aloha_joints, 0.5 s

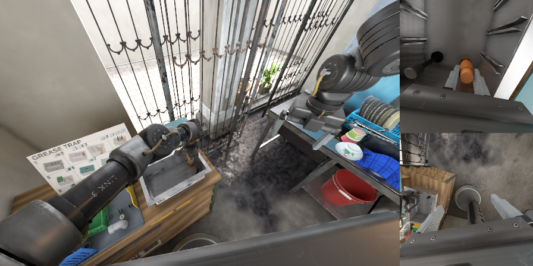R joints 145 54 -126 139 -75 28 -156, 359 -351 461, 0 0 -100, -58 -81 0, 110. L joints 75 -24 -144 30 -52 30 93, 570 -20 83, -2 5 -100, 93 37 0, 31. Torso joints 924. Base. Camera 128 -12 798, 66 -10 -74, -15 -99 0
[1.303, -0.420, -2.518, 0.531, -0.915, 0.526, 1.623, 0.28, 2.533, 0.943, -2.206, 2.419, -1.305, 0.487, -2.725, 1.00, 0.924, 0.000, 0.000, 0.000]

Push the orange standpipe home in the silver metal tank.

[1.306, -0.415, -2.507, 0.543, -0.915, 0.510, 1.624, 0.37, 2.533, 0.943, -2.207, 2.419, -1.305, 0.486, -2.725, 1.00, 0.924, 0.000, 0.000, 0.000]
